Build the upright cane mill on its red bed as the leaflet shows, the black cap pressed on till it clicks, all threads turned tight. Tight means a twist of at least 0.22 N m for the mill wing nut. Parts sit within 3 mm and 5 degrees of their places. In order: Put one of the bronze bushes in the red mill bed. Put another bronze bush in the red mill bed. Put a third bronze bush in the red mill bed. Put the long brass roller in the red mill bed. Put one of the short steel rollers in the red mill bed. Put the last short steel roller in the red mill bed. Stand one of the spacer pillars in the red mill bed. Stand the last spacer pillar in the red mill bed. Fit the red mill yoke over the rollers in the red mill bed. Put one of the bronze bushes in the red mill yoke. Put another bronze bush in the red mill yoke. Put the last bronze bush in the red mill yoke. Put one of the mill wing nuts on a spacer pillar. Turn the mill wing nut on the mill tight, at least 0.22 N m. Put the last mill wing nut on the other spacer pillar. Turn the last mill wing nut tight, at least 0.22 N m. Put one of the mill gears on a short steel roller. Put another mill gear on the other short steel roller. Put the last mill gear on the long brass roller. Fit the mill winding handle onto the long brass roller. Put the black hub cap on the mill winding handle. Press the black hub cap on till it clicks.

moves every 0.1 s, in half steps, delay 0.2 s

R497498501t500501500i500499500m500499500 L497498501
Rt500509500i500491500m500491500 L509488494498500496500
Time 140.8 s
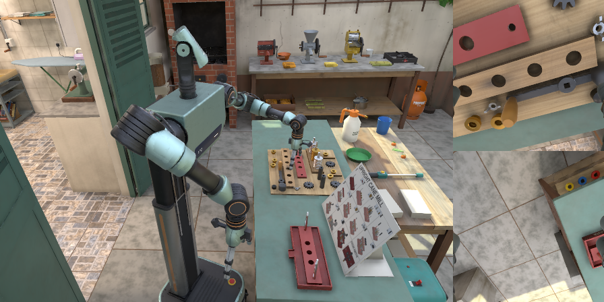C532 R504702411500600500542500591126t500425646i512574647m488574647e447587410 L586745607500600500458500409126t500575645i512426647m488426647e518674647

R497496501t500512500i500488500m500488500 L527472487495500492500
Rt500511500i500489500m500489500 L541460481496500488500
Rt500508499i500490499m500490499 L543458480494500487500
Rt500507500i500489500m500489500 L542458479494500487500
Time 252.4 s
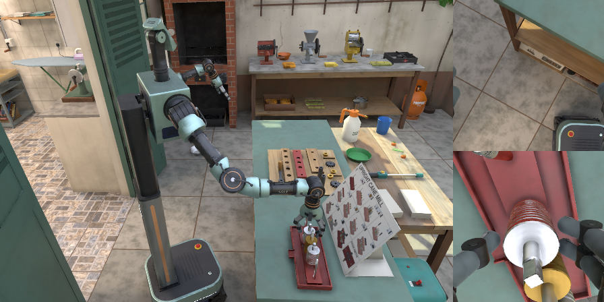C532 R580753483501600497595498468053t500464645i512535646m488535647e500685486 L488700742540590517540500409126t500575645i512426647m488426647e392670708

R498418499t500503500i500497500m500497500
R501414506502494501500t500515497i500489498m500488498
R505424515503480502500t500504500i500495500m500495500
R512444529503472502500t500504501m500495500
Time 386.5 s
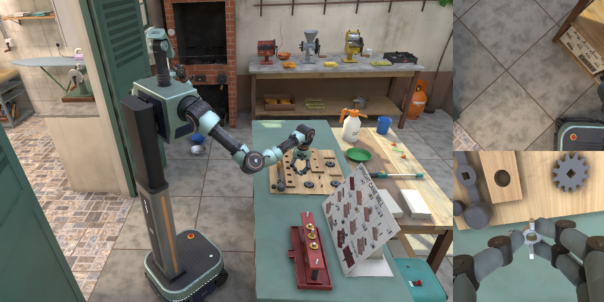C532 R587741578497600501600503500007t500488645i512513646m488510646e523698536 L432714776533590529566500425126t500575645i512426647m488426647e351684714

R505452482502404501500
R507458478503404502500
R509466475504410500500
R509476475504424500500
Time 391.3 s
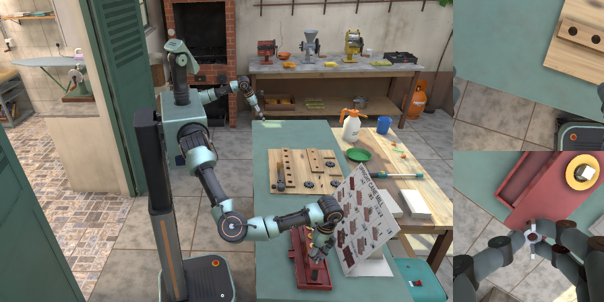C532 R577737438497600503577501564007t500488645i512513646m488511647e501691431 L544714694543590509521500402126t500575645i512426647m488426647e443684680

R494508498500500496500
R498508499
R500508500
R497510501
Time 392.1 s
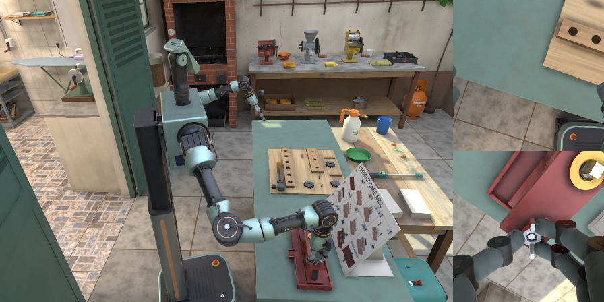C532 R577741438503600502577496563007t500488645i512513646m488510646e496690428 L544714694543590509522500402126t500575645i512426647m488426647e443684680

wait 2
Rt500508497i500491497m500494498
Rt500503499i500497499m500498499
Rt500499500i500501500m500501500
Rt500498500i500502500m500502500
Rt500497500i500503500m500503500
Rt500496500i500504500m500504500
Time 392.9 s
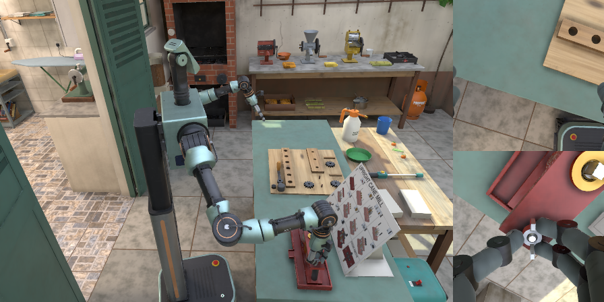C532 R577742438503600502577496563009t500487645i512515646m488512647e496690428 L544714694543590509521500402126t500575645i512426647m488426647e443684680

Rt500488500i500512500m500514500
R498498499m500515499
Ri500506500m500510500
Rm500503500
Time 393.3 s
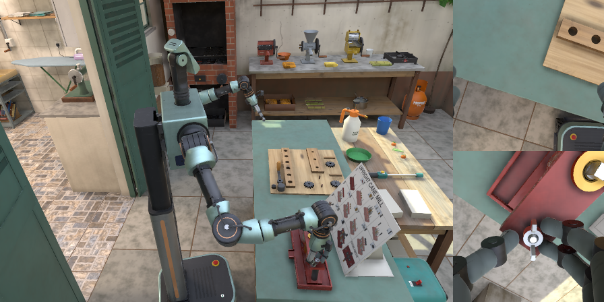C532 R577742438503600502577496563029t500477645i512524646m488522647e496690428 L544714694543590509521500402126t500575645i512426647m488426647e443684680

R499496502
R502490508498500503500
R505484518496500507500
R510486532
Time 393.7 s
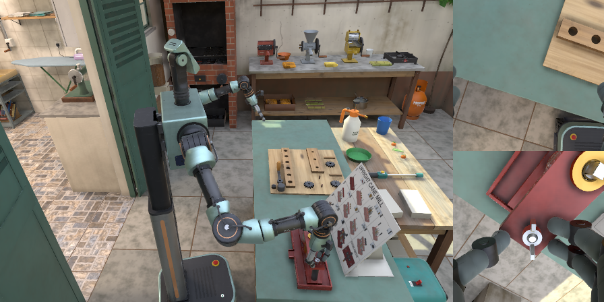C532 R577741438502600502577497563034t500474645i512525646m488526647e497691429 L544714694543590509521500402126t500575645i512426647m488426647e443684680

R511492542
R513496539
R515498528
R521500516
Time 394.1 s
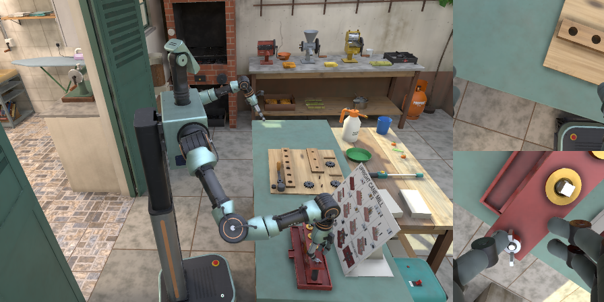C532 R580740446500600500577500563037t500471646i512525646m488525647e502697436 L544714694543590509521500402126t500575645i512426647m488426647e443684680

R525500506
R525498494t500504499
R520498484
R513498472t500505499
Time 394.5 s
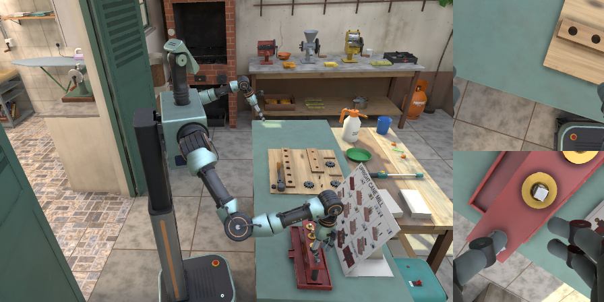C532 R584740447500600500577500563037t500471646i512525646m488525647e507699442 L544714694543590509521500402126t500575645i512426647m488426647e443684680

R505500465t500504500
R496500462
R487500461t500499501
R478500467t500496501
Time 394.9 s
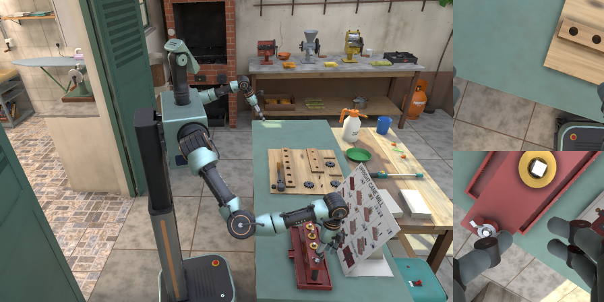C532 R586740443500600501577500563030t500479644i512525646m488525647e508697441 L544714694543590509522500402126t500575645i512426647m488426647e443684680

R474500477t500494502
R471502489t500493502
R470500502t500492502
R474500515t500492501
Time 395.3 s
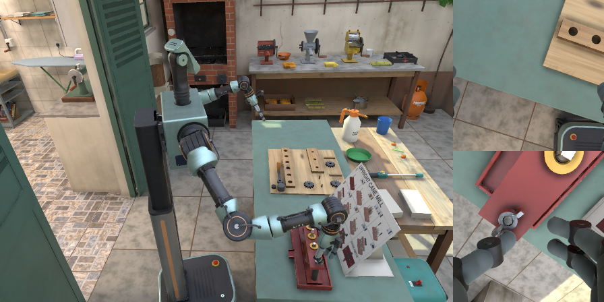C532 R583740438500600500577500563030t500479645i512525646m488525647e505695436 L544714694543590509522500402126t500575645i512426647m488426647e443684680

R481498526
R490498531
R499498535
R509498531
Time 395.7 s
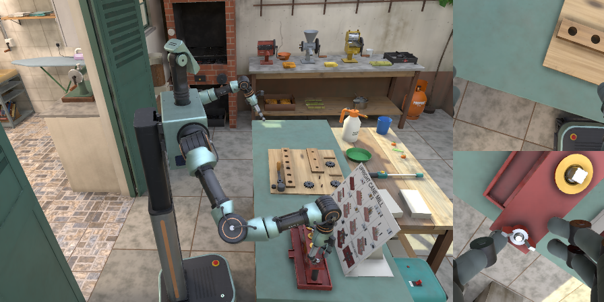C532 R579740441500600500577500563038t500471646i512525646m488525647e501695433 L544714693543590509521500402126t500575645i512426647m488426647e443684680

R516498527500500500500t500502500
R523498517t500504499
R525498506t500506499
R523498493t500508499
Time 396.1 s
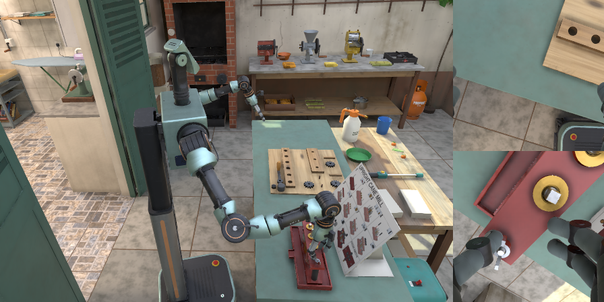C532 R581740447500600500577500563041t500467646i512525646m488525647e503698438 L544714693543590509521500402126t500575645i512426647m488426647e443684680

R520498484t500508499
R517498468t500508499
R510498461t500506498
R497500460t500500499
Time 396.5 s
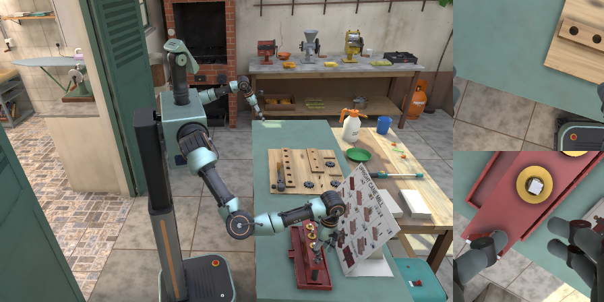C532 R585740447500600500578500563035t500473646i512525646m488525647e507699442 L543714694543590509522499402126t500575645i512426647m488426647e443684680

R486500463t500497500
R477500469t500494501
R472500480t500493502
R472500492t500492502
